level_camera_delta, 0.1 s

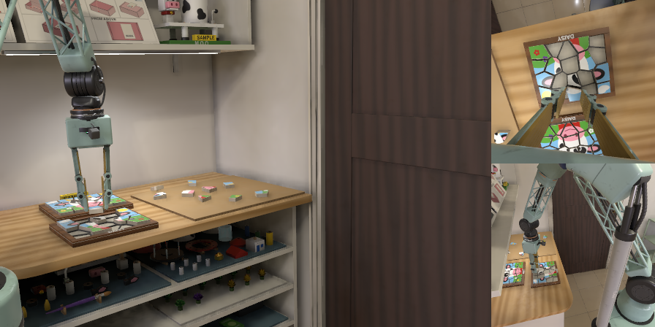R -440 357 1400, 0 100 0, -94 0 -33, 40. Base. Camera 425, -1 18 98, 100 3 0

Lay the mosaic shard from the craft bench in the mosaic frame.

R500502501500500500490 B500500500
